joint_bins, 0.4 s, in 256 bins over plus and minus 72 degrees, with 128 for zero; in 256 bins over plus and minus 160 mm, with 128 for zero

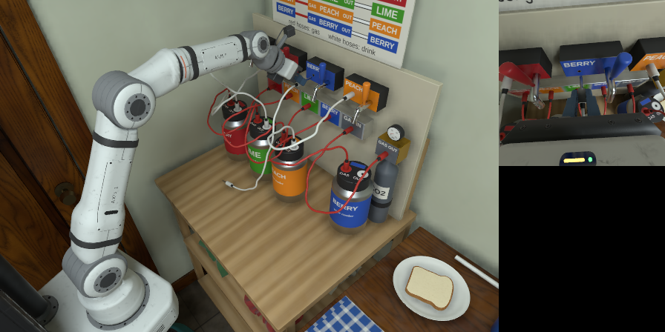R joints 9 26 75 -15 37 -162, 778 -147 413, 65 -25 -72, -34 -94 3, 15. Torso joints 491. Base. Camera -83 -614 966, 57 47 -67, 56 -82 -9

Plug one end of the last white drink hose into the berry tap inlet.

128 129 127 127 127 128 1 128 128 128 128
